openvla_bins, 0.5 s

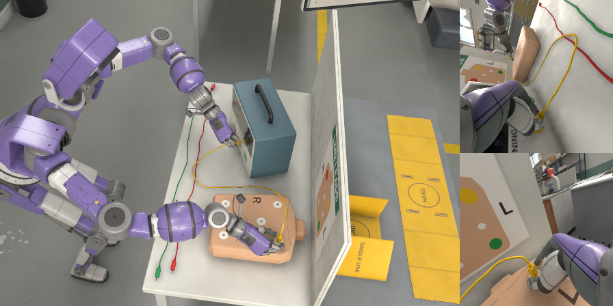R 148 271 1431, 66 13 74, 47 69 -54, 16, tips 15 25 124, 15 69 126, 6 43 74, -10 40 66. L 15 -40 1733, 55 39 74, -25 -76 59, 1, tips 16 -35 124, 16 -57 125, 7 -45 63, -10 -43 56. Base. Camera 1353, 5 -64 -77

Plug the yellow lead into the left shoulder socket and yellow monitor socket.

128 128 128 128 128 128 43 128 128 128 128 128 128 128 128 128 128 128 128 136 126 131 128 128 128 0 128 128 128 128 128 128 128 128 128 128 128 128 128 128 128
